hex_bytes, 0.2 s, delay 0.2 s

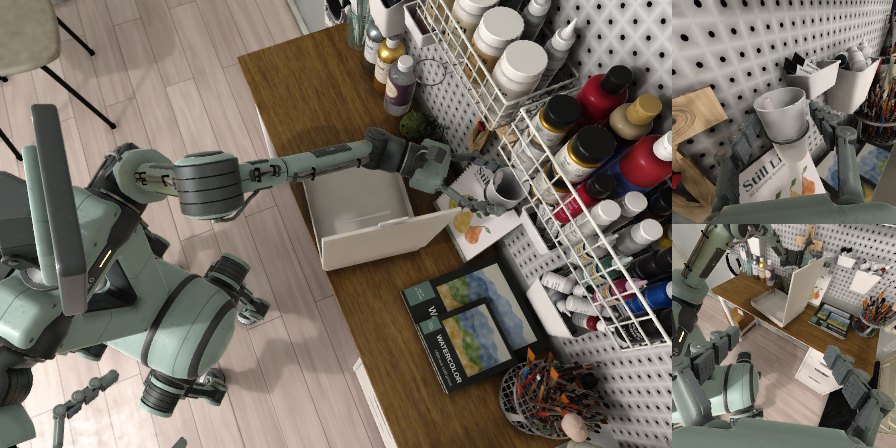R -248 670 -17, 52 50 69, 75 12 -65, 116. L 303 791 355, 95 10 -29, -29 0 -96, 74. Camera 1083, 0 94 34, 100 0 0

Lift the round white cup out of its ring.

8008008008008008000007FF8008007F17FF8015D3
